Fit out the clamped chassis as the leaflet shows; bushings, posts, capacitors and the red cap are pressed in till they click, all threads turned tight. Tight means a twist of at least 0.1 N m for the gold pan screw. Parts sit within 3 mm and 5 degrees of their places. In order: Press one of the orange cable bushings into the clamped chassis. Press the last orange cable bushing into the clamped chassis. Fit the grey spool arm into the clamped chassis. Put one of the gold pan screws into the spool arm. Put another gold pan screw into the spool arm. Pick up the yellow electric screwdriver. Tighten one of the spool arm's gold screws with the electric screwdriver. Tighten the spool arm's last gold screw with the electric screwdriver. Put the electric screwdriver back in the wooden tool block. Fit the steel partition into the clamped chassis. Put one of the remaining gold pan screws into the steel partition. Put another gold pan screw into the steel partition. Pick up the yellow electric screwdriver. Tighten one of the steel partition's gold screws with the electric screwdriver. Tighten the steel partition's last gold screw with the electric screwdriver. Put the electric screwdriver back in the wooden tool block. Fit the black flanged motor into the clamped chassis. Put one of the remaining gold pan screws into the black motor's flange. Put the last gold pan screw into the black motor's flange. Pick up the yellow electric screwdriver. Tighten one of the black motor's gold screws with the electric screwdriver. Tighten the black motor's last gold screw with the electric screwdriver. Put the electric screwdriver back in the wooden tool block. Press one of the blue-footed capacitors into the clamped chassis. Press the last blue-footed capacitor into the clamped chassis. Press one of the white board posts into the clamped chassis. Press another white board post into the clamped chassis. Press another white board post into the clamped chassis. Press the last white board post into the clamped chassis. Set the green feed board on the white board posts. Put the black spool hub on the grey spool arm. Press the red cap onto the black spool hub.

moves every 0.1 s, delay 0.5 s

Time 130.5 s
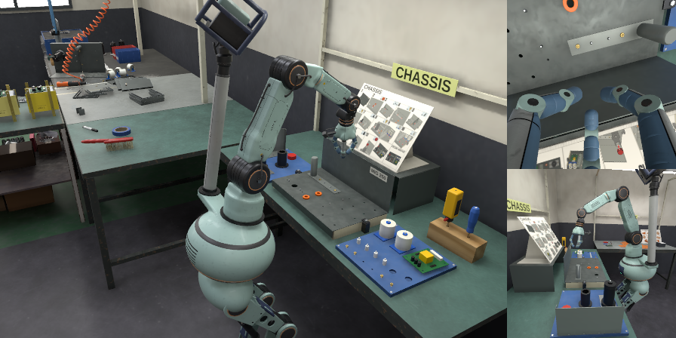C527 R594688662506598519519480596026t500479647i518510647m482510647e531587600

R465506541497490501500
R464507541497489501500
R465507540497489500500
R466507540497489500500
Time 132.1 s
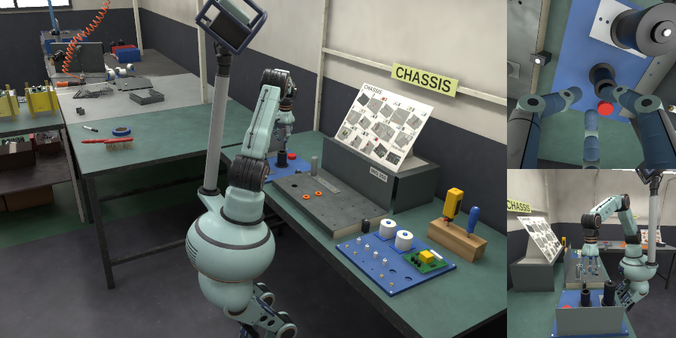C527 R539699726500600504469496595026t500479647i518510647m482510647e522609643

B501504500
B503511500
B505519500
B507526500
B509530500
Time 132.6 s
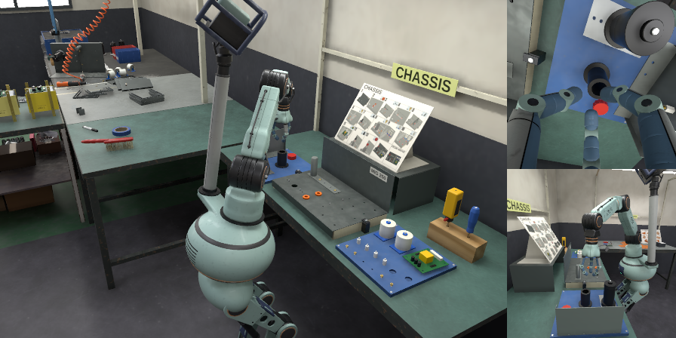C527 R538699727500600504469496595026t500479647i518510647m482510647e522609643

B509531501
B509532501
R500500500 B508530500
B507526500
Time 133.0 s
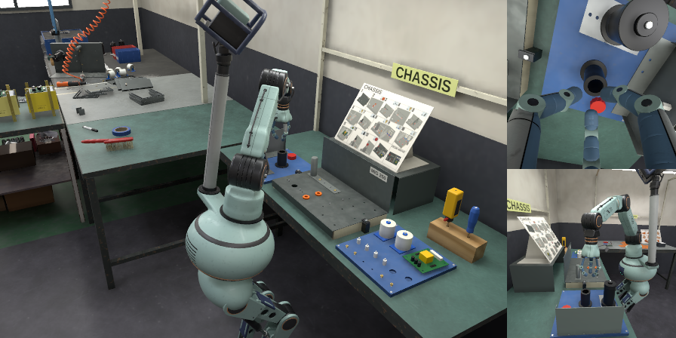C527 R537699734499600504469496595026t500479647i518510647m482510647e520609651

B506520500
B504513500
hold
hold
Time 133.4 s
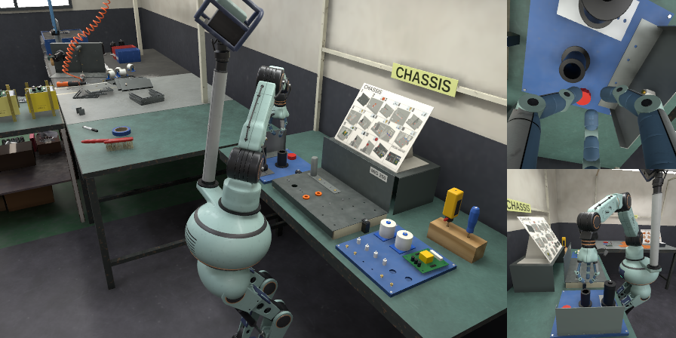C527 R534699748500600504469496595026t500479647i518510647m482510647e518609665

hold
hold
hold
hold
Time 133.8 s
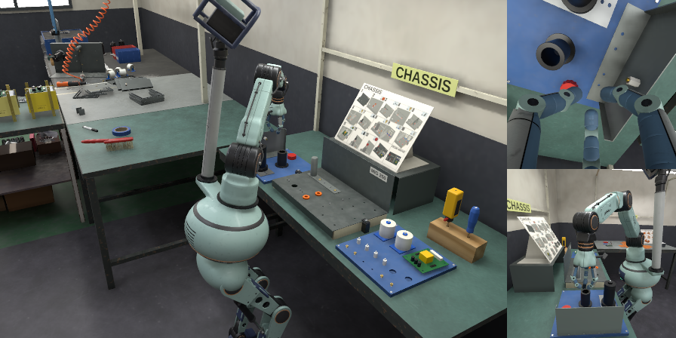C527 R533699755500600504469496595026t500479647i518510647m482510647e516609671

hold
R497499503
R493497508500498500500
R486495516499496500500
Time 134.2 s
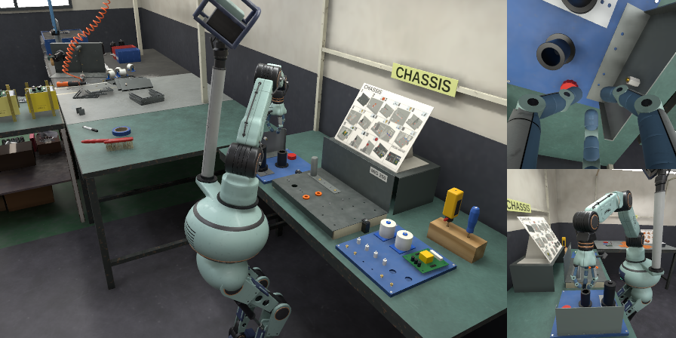C527 R533699754500600504469496595026t500479647i518510647m482510647e516609671

R480493523498494500500
R475494528498493499500
R474498529498492499500
R479506523498494500500
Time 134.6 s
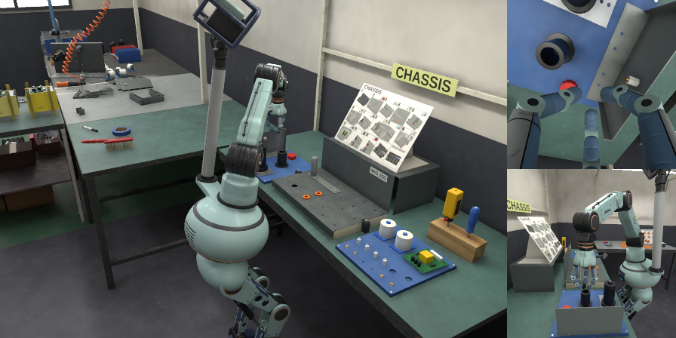C527 R532698755499600504469496595026t500479647i518510647m482510647e516610672

R487513516499496500500
R494514508
R498512502
R500507500
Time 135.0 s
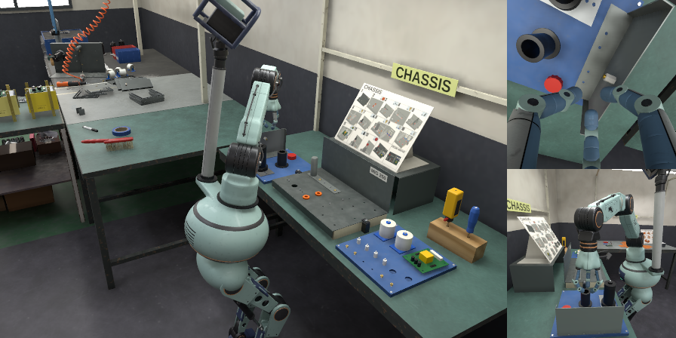C527 R521696767500600501458499591026t500479647i518510647m482510647e510620681

hold
hold
hold
R500504500
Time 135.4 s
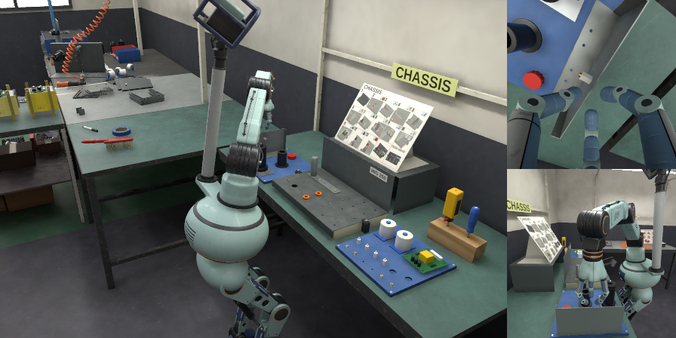C527 R518701771500600500455500589026t500479647i518510647m482510647e508627686

R501509501
R501516501501500500500
R500520501
R500517501
R500512501
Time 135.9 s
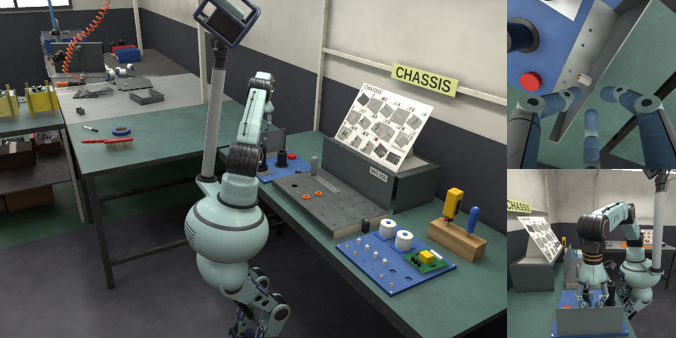C527 R518702771500600500455500589026t500479647i518510647m482510647e509627686

R501505500
hold
hold
Rt500505500i495497500m505498500
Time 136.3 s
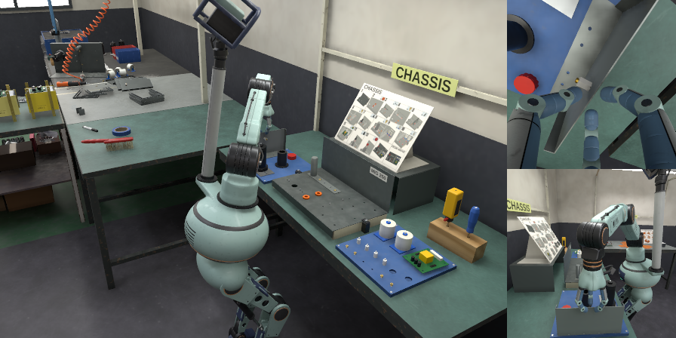C527 R518709772500600501455499589026t500479647i518510647m482510647e509629687

hold
Rt500505500i495497500m505497500
Rt500505500i495497500m505497500
Rt500505500i495497500m505497500
